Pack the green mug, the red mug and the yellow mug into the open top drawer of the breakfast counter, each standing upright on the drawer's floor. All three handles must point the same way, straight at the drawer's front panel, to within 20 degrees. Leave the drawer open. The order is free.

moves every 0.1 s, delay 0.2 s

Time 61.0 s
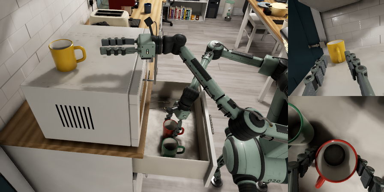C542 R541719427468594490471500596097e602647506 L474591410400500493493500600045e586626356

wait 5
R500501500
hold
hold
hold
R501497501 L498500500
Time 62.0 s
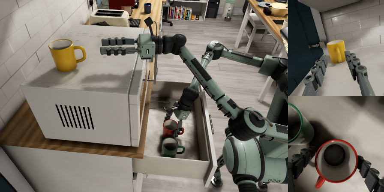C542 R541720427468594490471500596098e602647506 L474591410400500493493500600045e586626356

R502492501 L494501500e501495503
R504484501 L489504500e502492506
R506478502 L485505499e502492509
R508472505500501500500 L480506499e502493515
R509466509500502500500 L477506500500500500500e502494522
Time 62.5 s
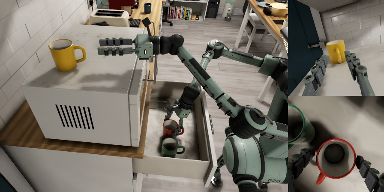C542 R543713428467594490471500596098e603644508 L470593410400500492492500600045e587624358

R509464516500504500500 L477506500e503496525
R509463522500506500518 L480504499e502497526
R508463528500509500500 L484503499e503499526
R508462533500511499500 L488502499e503501524
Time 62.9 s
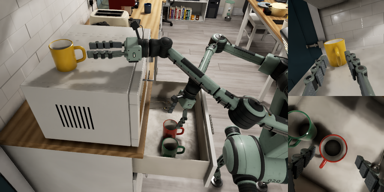C542 R547698434466594492477500597098e608636514 L460595409400501492492500600045e588622369

R508462535500511499500 L492501500e502501519
R508462535500511499500 L495501500500499500460e503500515
R509463536500511500500 L498500500500499500460e503499509
R508463537501511500500 L500500500500500500460e500500501
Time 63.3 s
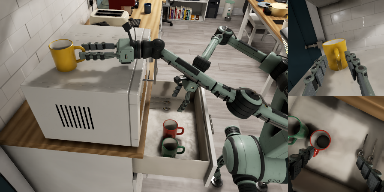C542 R550683447466594496491500600113e617629523 L456595409400500492492500600045e589622378

R508463537501511500500
R507463537501511500500
R507464537500510501500 L500500500500500500464
R507465537500509501500
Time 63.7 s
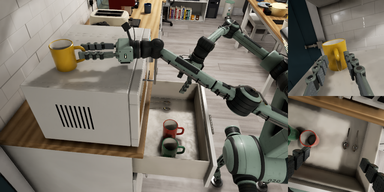C542 R554665465465594503510500600115e626624530 L456595409400500492492500600024e589622378

R506470533501507501500
R504475526501506500500
R503483518501505500500
R502490511
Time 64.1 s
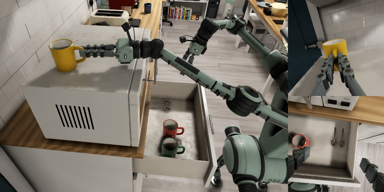C542 R556651480464593507521501598115e633622534 L456595409400500492492500600010e589622378

R501496505
hold
hold
hold
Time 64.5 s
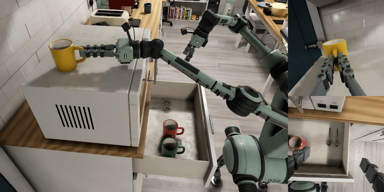C542 R557649483464593508523500597115e635621535 L456595409400500492492500600010e589622378

hold
L500498500
L501496501
L504492501
L508488500
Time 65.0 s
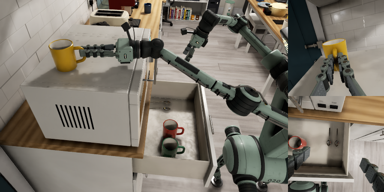C542 R557649483464593508523500597115e635621535 L456595409400501492492500600010e590622379

L511486499
L512486501
L511490501
R500500501 L509493501
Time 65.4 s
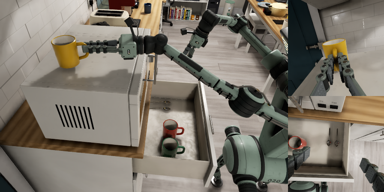C542 R557649483464593508523500597115e635621535 L461590410400501492492500600010e590618373

L505495500
L502497500
hold
hold
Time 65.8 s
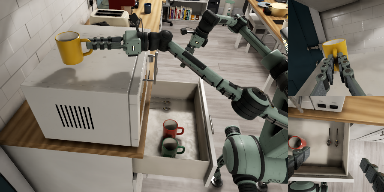C542 R557649483464593508523500597115e635621535 L463588410400501492492500600010e590617369

L505499500500501501500
L511498500500503501500
L522497498500506501500
L532496498500509501500
L543494497500511501500
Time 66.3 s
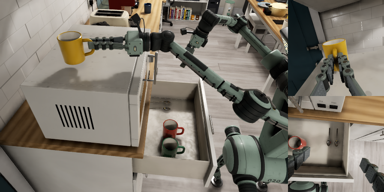C542 R557649483464593508523500597115e635621535 L468588410400501496496500600010e590615359

L550494497500513501500
L553494497500514501500e516497443
L553494496500514500500e519497449
L554494497500514500500e520500454
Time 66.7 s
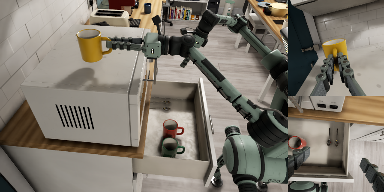C542 R557649483464593508523500597115e635621535 L489587409401500515515500599010e595614333

L554494498500515501500e520503458
L553497499500515501500
L553499500500516500500
L553503503500517500500e521510465
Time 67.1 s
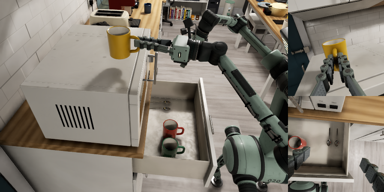C542 R557649483464593508523500597115e635621535 L512585408407500536536500593010e604615314

L553506504500518501500e522511467
L550511505501517501500e520514471
L544517505501516500500e517517475
L536527507500514500500e513519479
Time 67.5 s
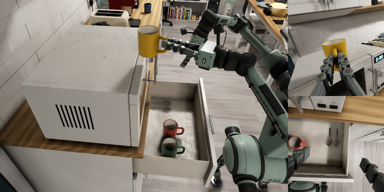C542 R557649483464593508523500597115e635621535 L535589409419500559559500581010e613620300

L528535508500512501500e509522483
R500500500500501500500 L521543510501510501500e505524487
L515548510500508500500
L513550511500507500500
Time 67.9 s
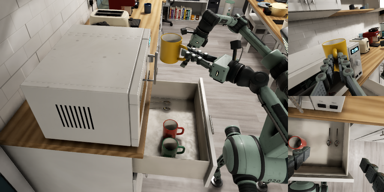C542 R557649483464593508523500597115e635621535 L547601412430500571571500570010e618630292

R500500499 L513550511500507500500
R500499498 L511550511500506500500e497530497
R499497495500501500500 L508550512500504500500e495530499
R498495491500503500500 L505551514500503500500e490538505
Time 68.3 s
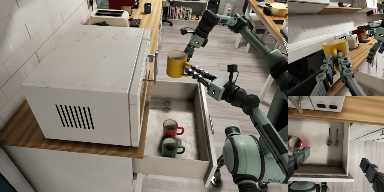C542 R557649482464593509524500597115e634621534 L553623417438500578578500562010e617643290

R498493487500504499500e492489489 L503551515e489550510
R497491482500505499500 L501549515e490558514
R496490479500506500500 L501546515e495561516
R495493475500506499500 L500543513e501562519
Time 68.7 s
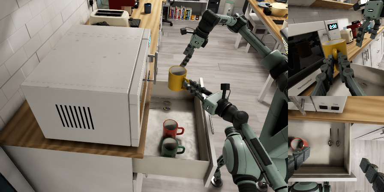C542 R556646478466593510528500596115e631617530 L554646423440500580580500560010e613663294

R493494471500507499500 L499536511501500500500e507559518
R492497466500507500500 L500526507e509544513
R491500463499506500500 L501515504e507527509
R490502461499506500500 L501506502e504513504
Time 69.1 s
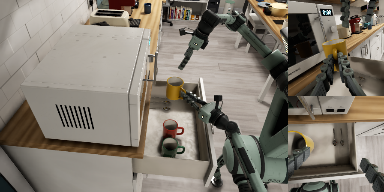C542 R553643464468594514539499592115e623611519 L554664429440500580580500560010e614687301

R490503460500507500500
R491503464500506500500
R493503471499504500500
R495502481499503500500
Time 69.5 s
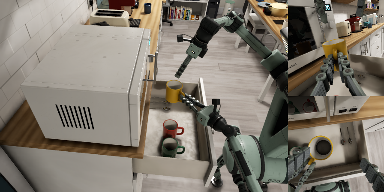C542 R549644449470594517547499588115e614608505 L554666429440500580580500560010e615690302

R497501488
R499500494500501500500
hold
R500499500
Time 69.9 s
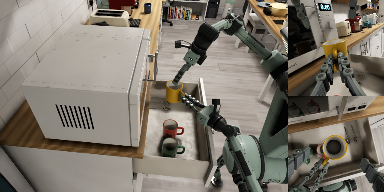C542 R547645441472594517551499586115e611608499 L554666429440500580580500560010e615689302

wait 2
R500500500
hold
L501498501
hold
L500499500
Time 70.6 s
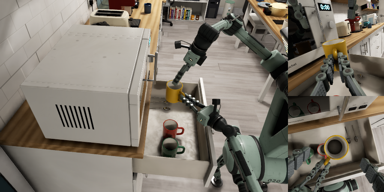C542 R547645441471594517551500586115e611608499 L554666429440500580580500560010e615689302

hold
hold
R500502501500500500482
R499506501
R497511502
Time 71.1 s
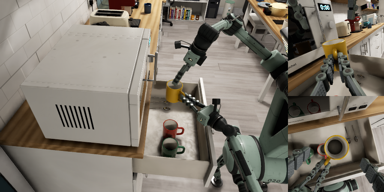C542 R547645441471594517551500586115e611608499 L555666429440500580580500560010e615689302

R496515503500499501500
R496520504
R496524504
R495526504
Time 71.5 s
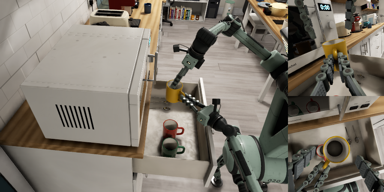C542 R545653443470594517550500587097e611611501 L555666429440500580580500560010e615689302

R494525504500499500500
R495522504
R496518503500499500467
R498512502
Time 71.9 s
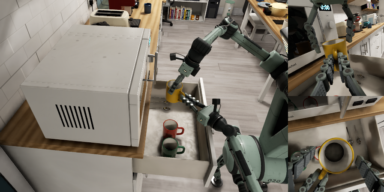C542 R543663444470594517549500587097e609616504 L555666429440500580580500560010e615689302

R499507501
hold
hold
hold
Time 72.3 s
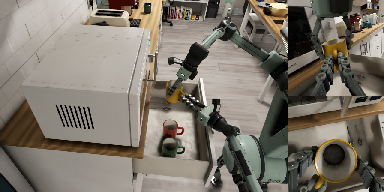C542 R543666445470594517549500587074e609618504 L555666429441500580580500559010e615689302

hold
hold
L500499500500499500538
hold
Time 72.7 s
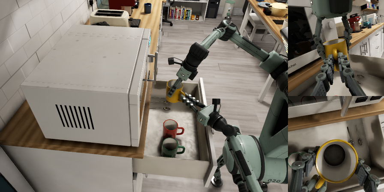C542 R543666445470594517549500587074e609618504 L555666429441500580580500559010e615689302

hold
L500500499
R500500500
hold
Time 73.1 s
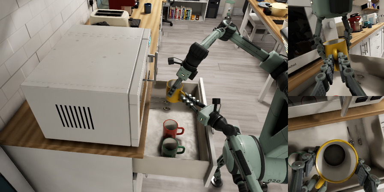C542 R543666445471594517549500587074e609618504 L555665429440500580580500560021e615690302

hold
hold
L501500499
L502500497e504503498
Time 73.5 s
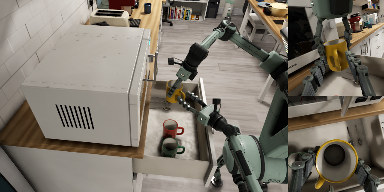C542 R542666445470594517549500587074e609618504 L555666429440500580580500560048e615690302

L505500494e508505496
L508500490e512507493
R501501501 L509499485e515503489
R501502501500498500500 L508499480498500498500e516495483
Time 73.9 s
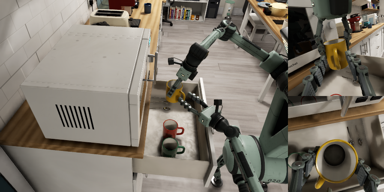C542 R542666445470594517549500587074e609618504 L557666426440500580580500560048e618692300

R501506503500494501500 L505497474495499496500e515484479
R501511505500491500500 L501496470493498495500
R501516507500488500500 L496494468490498493500
R502520508500485500500e507510518 L491493464488497491500
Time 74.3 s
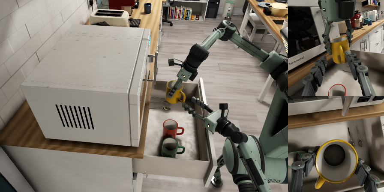C542 R543669446469594514542500591074e609620507 L559665416439508579579500561048e625685291

R502523509500483500500 L489493462487497490500
R502522510500483500500 L490493461487497489500
R502523510500483499500 L491493465488497490500
R502524510500483499500 L493494471490498491500
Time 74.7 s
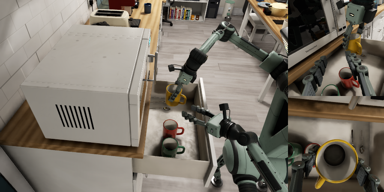C542 R543679450466594507518500598074e613626516 L555661399438532572576500565048e630665282

R502526509500483500500 L494496478493498493500
R501529508500483500500 L496497485495499496500
R500532507500484500500 L499498492497499498500
R500535505500484500500
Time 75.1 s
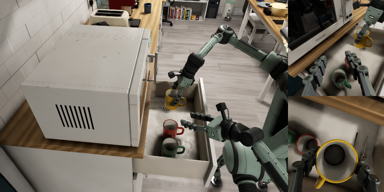C542 R544693454466594496489500599074e616634524 L553659388441547566574500567048e632660281

R500536503500487500500e504516508
R500535503500490500500e502515505
R500530502500494500500e501512503
R500525501500497500500
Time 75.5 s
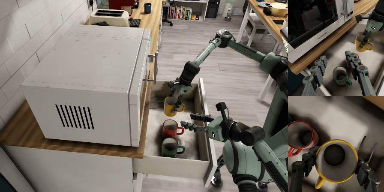C542 R544709456467594490471500596074e618641527 L553659388441547565574500567048e632660281

R500518500
R501510500
R501505500 L500500500
hold
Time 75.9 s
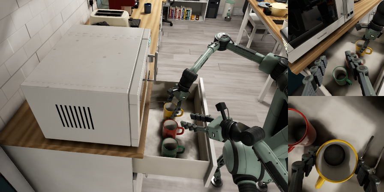C542 R544716456467594490469500595074e617645527 L553659388441547565574500567048e632660281

hold
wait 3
R500498500 L499500499
hold
R500498500
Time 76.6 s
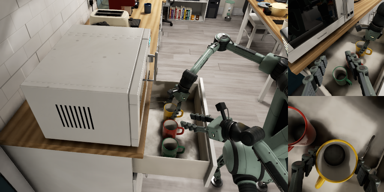C542 R544716456467594490470500595074e617645527 L552659388441547565574500567048e631660281

hold
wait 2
R500501500
R500503500
R500505500
